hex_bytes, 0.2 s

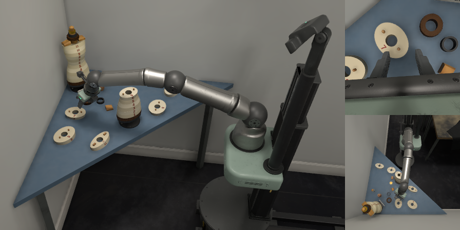R -362 1277 1394, -36 90 26, 61 1 79, 48. Base. Camera 1364, 4 69 72, 100 -6 0

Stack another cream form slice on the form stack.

84479C9057FD87A7BB9A6800800800
